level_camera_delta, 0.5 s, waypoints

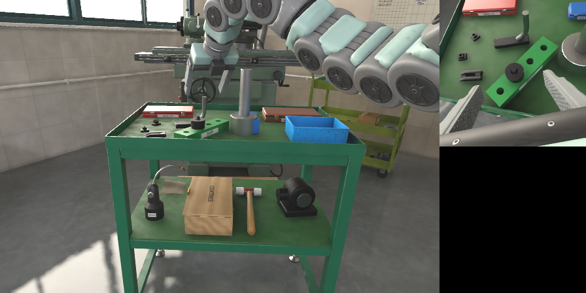R -39 142 835, -21 76 61, 94 0 33, 90. Base. Camera 316, 1 35 93, 100 -2 0

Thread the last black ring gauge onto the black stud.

done
